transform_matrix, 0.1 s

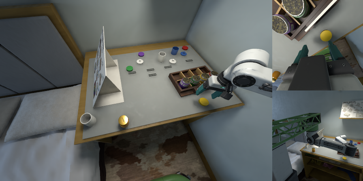R 675 -250 103, 3 -1 -100, -46 -89 -1, 72. Base. Head -12 58. Camera 510 181 541, 52 -11 -85, -21 -98 0
matrix: 0.886 -0.462 0.030 0.675 -0.462 -0.887 -0.009 -0.250 0.031 -0.006 -1.000 0.103; gripper: 0.072
base: 0.000 0.000 0.000
head: -0.208 1.012

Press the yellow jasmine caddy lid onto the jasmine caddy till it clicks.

matrix: 0.896 -0.443 0.000 0.662 -0.443 -0.896 0.003 -0.281 -0.001 -0.002 -1.000 0.079
